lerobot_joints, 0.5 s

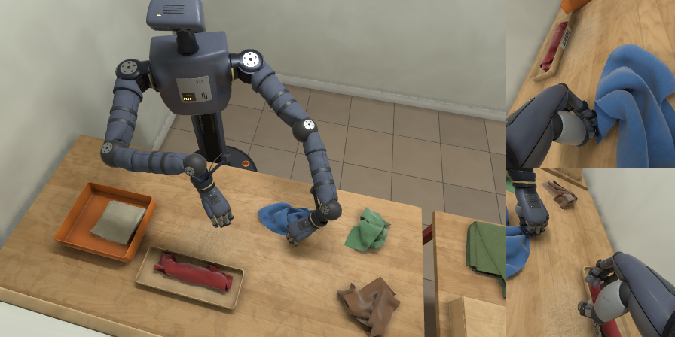R joints 81 12 -74 84 55 -74 42, 600 69 203, 0 0 -100, 88 48 0, 33, tips 15 23 124, 21 70 125, 4 70 125, -12 71 122, -27 73 109. L joints 70 35 -77 32 118 -76 -94, 634 334 16, 0 0 -100, -15 99 0, 2, tips 15 -35 125, 21 -51 126, 4 -53 126, -12 -54 122, -28 -56 110. Torso joints 679. Base. Camera 1065 131 1219, -53 5 -85, 11 99 -1
{"right_j1.pos": 80.9, "right_j2.pos": 11.7, "right_j3.pos": -74.3, "right_j4.pos": 84.0, "right_j5.pos": 55.3, "right_j6.pos": -74.2, "right_j7.pos": 41.8, "right_grip.pos": 34, "right_thumb_x.pos": 15.0, "right_thumb_y.pos": 22.9, "right_thumb_z.pos": 124.4, "right_index_x.pos": 21.1, "right_index_y.pos": 70.4, "right_index_z.pos": 124.9, "right_middle_x.pos": 4.2, "right_middle_y.pos": 70.4, "right_middle_z.pos": 125.4, "right_ring_x.pos": -12.5, "right_ring_y.pos": 71.0, "right_ring_z.pos": 121.6, "right_little_x.pos": -27.4, "right_little_y.pos": 72.9, "right_little_z.pos": 109.0, "left_j1.pos": 69.7, "left_j2.pos": 35.3, "left_j3.pos": -77.1, "left_j4.pos": 32.4, "left_j5.pos": 118.3, "left_j6.pos": -76.2, "left_j7.pos": -94.1, "left_grip.pos": 2, "left_thumb_x.pos": 15.0, "left_thumb_y.pos": -35.3, "left_thumb_z.pos": 125.4, "left_index_x.pos": 21.3, "left_index_y.pos": -51.1, "left_index_z.pos": 125.9, "left_middle_x.pos": 3.9, "left_middle_y.pos": -53.2, "left_middle_z.pos": 125.7, "left_ring_x.pos": -12.4, "left_ring_y.pos": -54.2, "left_ring_z.pos": 122.0, "left_little_x.pos": -27.9, "left_little_y.pos": -56.0, "left_little_z.pos": 109.6, "t1.pos": 678.6, "forward.pos": 0.0, "left.pos": 0.0, "turn_left.pos": 0.0}

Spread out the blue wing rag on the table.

{"right_j1.pos": 80.9, "right_j2.pos": 11.6, "right_j3.pos": -74.3, "right_j4.pos": 83.7, "right_j5.pos": 55.3, "right_j6.pos": -74.1, "right_j7.pos": 41.6, "right_grip.pos": 34, "right_thumb_x.pos": 14.8, "right_thumb_y.pos": 23.0, "right_thumb_z.pos": 124.0, "right_index_x.pos": 21.2, "right_index_y.pos": 70.8, "right_index_z.pos": 125.3, "right_middle_x.pos": 4.2, "right_middle_y.pos": 70.6, "right_middle_z.pos": 125.5, "right_ring_x.pos": -12.3, "right_ring_y.pos": 71.1, "right_ring_z.pos": 121.3, "right_little_x.pos": -27.3, "right_little_y.pos": 72.9, "right_little_z.pos": 109.0, "left_j1.pos": 69.4, "left_j2.pos": 35.1, "left_j3.pos": -77.1, "left_j4.pos": 32.4, "left_j5.pos": 118.1, "left_j6.pos": -75.8, "left_j7.pos": -93.9, "left_grip.pos": 0, "left_thumb_x.pos": 16.2, "left_thumb_y.pos": -57.0, "left_thumb_z.pos": 118.9, "left_index_x.pos": 19.7, "left_index_y.pos": -38.6, "left_index_z.pos": 121.7, "left_middle_x.pos": 4.8, "left_middle_y.pos": -44.7, "left_middle_z.pos": 123.5, "left_ring_x.pos": -12.4, "left_ring_y.pos": -46.4, "left_ring_z.pos": 122.0, "left_little_x.pos": -27.9, "left_little_y.pos": -50.0, "left_little_z.pos": 109.6, "t1.pos": 678.3, "forward.pos": 0.0, "left.pos": 0.0, "turn_left.pos": 0.0}
